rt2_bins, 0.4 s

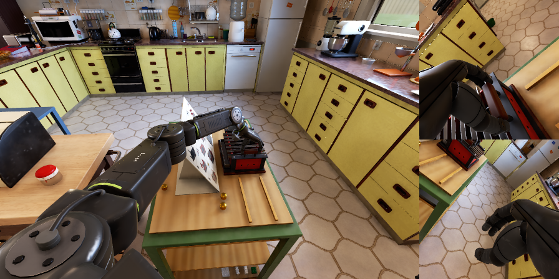R 432 -260 214, 9 6 -99, 81 57 11, 28, tips 12 19 104, 20 59 105, 5 60 105, -9 34 55, -18 32 50. L 682 232 148, 1 -3 -100, -64 77 -3, 60, tips 13 -2 104, 20 -74 105, 5 -75 105, -9 -36 47, -18 -35 43. Base. Head 36 38. Camera 124 50 656, 63 46 -62, 59 -81 0

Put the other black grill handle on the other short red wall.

0 128 128 128 128 128 128 167 128 128 128 128 128 128 128 128 128 128 128 128 128 128 128 128 128 127 128 128 128 112 127 136 128 128 124 128 128 124 128 128 128 128 128 128 128 128 128 128 128 128
